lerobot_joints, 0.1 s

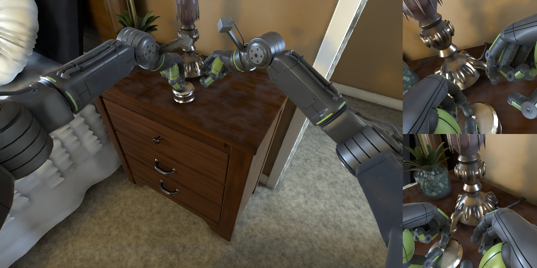R joints 61 35 -43 81 60 -59 57, 659 -153 815, 13 66 -74, 98 -20 -1, 16, tips 17 25 107, 17 69 108, 6 43 74, -10 40 66, -22 39 60. L joints 88 -1 -85 42 80 -48 31, 676 -100 790, -2 -29 -96, -94 33 -8, 0, tips 18 -37 106, 19 -55 108, 6 -46 62, -10 -44 55, -22 -42 50. Torso joints 205. Camera 101 -21 1175, 67 -16 -72, -24 -97 0
{"right_j1.pos": 61.3, "right_j2.pos": 35.5, "right_j3.pos": -43.1, "right_j4.pos": 81.4, "right_j5.pos": 60.4, "right_j6.pos": -59.4, "right_j7.pos": 56.8, "right_grip.pos": 16, "right_thumb_x.pos": 17.3, "right_thumb_y.pos": 25.4, "right_thumb_z.pos": 106.8, "right_index_x.pos": 17.0, "right_index_y.pos": 68.9, "right_index_z.pos": 108.0, "right_middle_x.pos": 6.2, "right_middle_y.pos": 43.4, "right_middle_z.pos": 74.2, "right_ring_x.pos": -10.1, "right_ring_y.pos": 40.2, "right_ring_z.pos": 65.8, "right_little_x.pos": -21.5, "right_little_y.pos": 39.3, "right_little_z.pos": 59.5, "left_j1.pos": 88.2, "left_j2.pos": -1.3, "left_j3.pos": -84.6, "left_j4.pos": 42.2, "left_j5.pos": 79.6, "left_j6.pos": -48.0, "left_j7.pos": 30.9, "left_grip.pos": 0, "left_thumb_x.pos": 18.2, "left_thumb_y.pos": -36.5, "left_thumb_z.pos": 105.7, "left_index_x.pos": 19.1, "left_index_y.pos": -54.7, "left_index_z.pos": 108.0, "left_middle_x.pos": 6.4, "left_middle_y.pos": -45.7, "left_middle_z.pos": 61.7, "left_ring_x.pos": -10.4, "left_ring_y.pos": -43.9, "left_ring_z.pos": 55.3, "left_little_x.pos": -22.3, "left_little_y.pos": -42.4, "left_little_z.pos": 49.6, "t1.pos": 205.3}

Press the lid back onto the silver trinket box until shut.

{"right_j1.pos": 61.3, "right_j2.pos": 35.4, "right_j3.pos": -43.1, "right_j4.pos": 81.4, "right_j5.pos": 60.4, "right_j6.pos": -59.4, "right_j7.pos": 56.8, "right_grip.pos": 17, "right_thumb_x.pos": 17.8, "right_thumb_y.pos": 24.8, "right_thumb_z.pos": 106.8, "right_index_x.pos": 17.1, "right_index_y.pos": 68.0, "right_index_z.pos": 107.8, "right_middle_x.pos": 6.2, "right_middle_y.pos": 43.5, "right_middle_z.pos": 73.7, "right_ring_x.pos": -10.2, "right_ring_y.pos": 40.1, "right_ring_z.pos": 65.3, "right_little_x.pos": -20.5, "right_little_y.pos": 38.6, "right_little_z.pos": 59.5, "left_j1.pos": 87.7, "left_j2.pos": -1.4, "left_j3.pos": -84.6, "left_j4.pos": 41.9, "left_j5.pos": 79.3, "left_j6.pos": -47.5, "left_j7.pos": 30.7, "left_grip.pos": 0, "left_thumb_x.pos": 19.3, "left_thumb_y.pos": -49.3, "left_thumb_z.pos": 97.7, "left_index_x.pos": 21.6, "left_index_y.pos": -41.1, "left_index_z.pos": 98.3, "left_middle_x.pos": 6.4, "left_middle_y.pos": -45.7, "left_middle_z.pos": 61.8, "left_ring_x.pos": -10.5, "left_ring_y.pos": -44.0, "left_ring_z.pos": 55.3, "left_little_x.pos": -22.7, "left_little_y.pos": -42.3, "left_little_z.pos": 49.4, "t1.pos": 205.3}
